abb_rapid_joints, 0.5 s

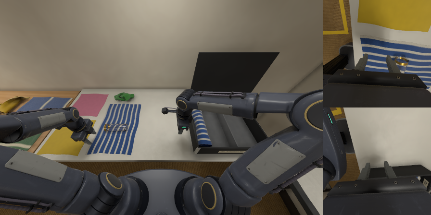R joints 5 21 38 115 -33 64 -39, 357 -99 161, 0 0 -100, 100 0 0, 41. L joints 47 12 17 114 -28 47 78, 336 417 87, 1 0 -100, 100 1 1, 55. Torso joints 496. Base. Head 0 49. Camera 50 1 687, 66 0 -75, 0 -100 0
T_ROB_R: MoveAbsJ [4.9,20.9,37.8,115.0,-33.1,64.1,-38.8], vmax, fine, tool0;
T_ROB_R: g_MoveTo 41.1;
T_ROB_L: MoveAbsJ [47.1,11.9,16.9,113.7,-28.5,47.3,77.6], vmax, fine, tool0;
T_ROB_L: g_MoveTo 54.7;
Set_torso [496.2];
Set_base [0.0,0.0,0.0];
Set_head [0.1,48.7];

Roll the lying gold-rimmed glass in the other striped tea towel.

T_ROB_L: MoveAbsJ [47.0,11.8,16.9,113.8,-28.4,47.5,77.5], vmax, fine, tool0;
T_ROB_L: g_MoveTo 45.7;
Set_base [0.0,0.5,0.0];
Set_head [-0.1,48.7];
